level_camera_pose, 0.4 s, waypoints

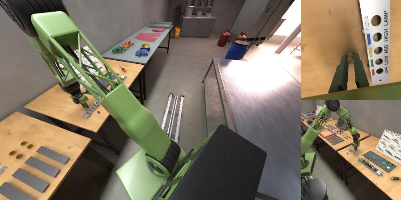R -543 671 531, 0 100 0, 95 0 -30, 15. Base. Camera 676, 0 74 68, 100 0 0
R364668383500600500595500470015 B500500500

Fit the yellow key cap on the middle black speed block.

R370659392500600500594500465009
